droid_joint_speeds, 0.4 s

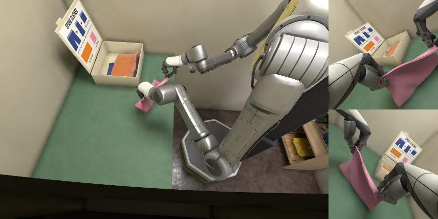R joints 16 13 -62 105 -17 -64 50, 498 66 927, 20 9 -98, 88 42 22, 1, tips 16 36 134, 25 51 135, 2 54 137, -11 50 131. L joints -8 26 -22 120 4 -54 22, 509 257 932, 22 -5 -97, -96 18 -23, 0, tips 17 -43 135, 26 -54 135, 7 -54 136, -11 -52 131. Torso joints 913. Base. Camera 163 632 1654, 26 -43 -87, -83 -56 3

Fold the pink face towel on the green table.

[-0.11, 0.00, -0.05, -0.04, -0.12, 0.08, 0.05, 1.00, 0.000, 0.000, 0.000, 0.000, 0.000, 0.000, 0.000, 0.000, 0.000, 0.000, 0.000, 0.000, -0.12, -0.02, -0.01, -0.03, -0.06, 0.13, -0.02, 1.00, 0.000, 0.000, 0.000, 0.000, 0.000, 0.000, 0.000, 0.000, 0.000, 0.000, 0.000, 0.000, 0.000, 0.000, 0.000, 0.000]
